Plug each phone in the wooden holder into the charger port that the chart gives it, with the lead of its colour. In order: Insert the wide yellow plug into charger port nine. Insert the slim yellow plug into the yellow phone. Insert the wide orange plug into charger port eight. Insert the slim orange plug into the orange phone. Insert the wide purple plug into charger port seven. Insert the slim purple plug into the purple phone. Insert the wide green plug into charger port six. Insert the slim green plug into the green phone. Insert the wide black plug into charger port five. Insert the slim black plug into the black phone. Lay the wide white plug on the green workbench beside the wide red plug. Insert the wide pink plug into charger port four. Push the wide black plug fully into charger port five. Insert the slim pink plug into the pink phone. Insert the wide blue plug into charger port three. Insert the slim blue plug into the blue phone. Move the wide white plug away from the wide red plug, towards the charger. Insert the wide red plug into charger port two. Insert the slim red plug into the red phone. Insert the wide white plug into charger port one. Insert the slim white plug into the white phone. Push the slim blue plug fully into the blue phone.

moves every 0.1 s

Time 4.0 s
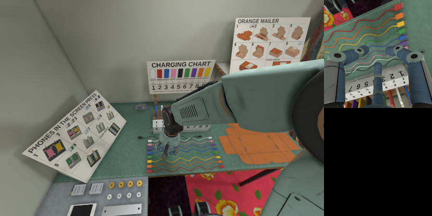C545 R504639318492600499435495576036t500471647i521512647m479512647e544514265

R442522500499514503500t500502499i498498499m503498499
R450528500499512503500t500508499i494496498m506497498
R468534500499507502500t500510497i492495496m508495496
R486537501t500499501i502501501m498501501
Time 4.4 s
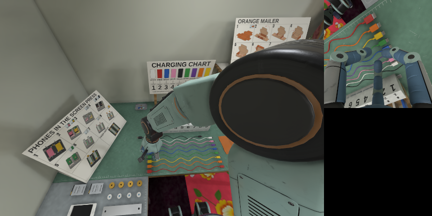C545 R487651317491600499446496584018t500479644i513507643m487508643e531520277

R497531501t500498501i506504502m494503502
R500522500
R500511500t500500501
Ri502501501
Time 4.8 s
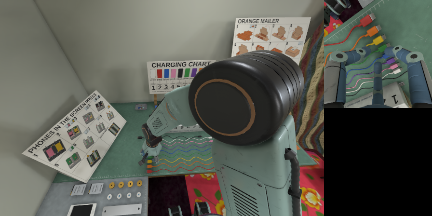C545 R487659318490599499446495584031t500476646i520512646m480511646e526525283

hold
hold
Rt500504501i504502500m503498501
hold
Rt500505501
